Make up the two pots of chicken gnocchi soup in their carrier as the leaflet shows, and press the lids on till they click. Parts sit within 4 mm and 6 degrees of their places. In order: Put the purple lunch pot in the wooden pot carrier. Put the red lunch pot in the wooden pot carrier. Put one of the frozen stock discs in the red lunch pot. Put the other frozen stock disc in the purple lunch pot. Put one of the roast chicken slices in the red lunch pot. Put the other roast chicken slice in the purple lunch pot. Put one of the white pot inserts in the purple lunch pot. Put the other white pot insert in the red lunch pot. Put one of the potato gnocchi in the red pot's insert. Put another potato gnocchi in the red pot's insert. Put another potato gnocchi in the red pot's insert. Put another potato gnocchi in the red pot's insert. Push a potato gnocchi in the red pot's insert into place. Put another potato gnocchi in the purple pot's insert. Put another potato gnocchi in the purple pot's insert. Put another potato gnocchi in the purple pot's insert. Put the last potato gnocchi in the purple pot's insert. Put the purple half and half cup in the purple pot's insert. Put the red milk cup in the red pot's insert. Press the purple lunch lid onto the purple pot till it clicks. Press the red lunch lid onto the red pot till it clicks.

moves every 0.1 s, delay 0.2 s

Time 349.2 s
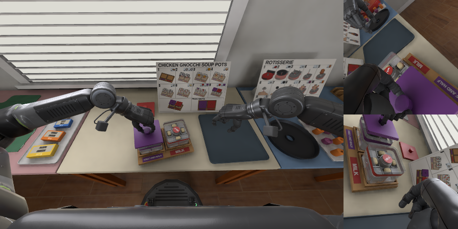C552 R561609313500600500413500550031t515515625i515578625m507544574r490540566l479539560e641555252 L478614312500600499400500502009t517469624i516435625m507455563r490457556l478458551e385566281 E499550

hold
Lt501485495i502515495
hold
L499501499500500499500t501484495i503516494
L499505499499501498500i503517495
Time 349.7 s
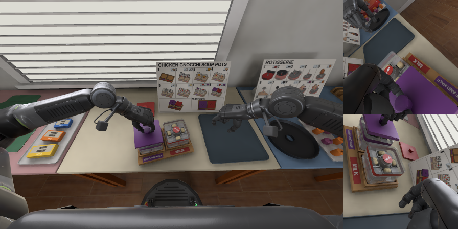C552 R561609313500600500413500550031t515515625i515578625m507544574r490540566l479539560e641555252 L478614312500600499400500502009t516469624i515435625m507455563r490457556l478458551e385566281 E499550

L498506499498502498500t501483495
L499504500499501498500t501482494i503518494
L499503500
L500504500t501481494i502519493
L500505499i502519493
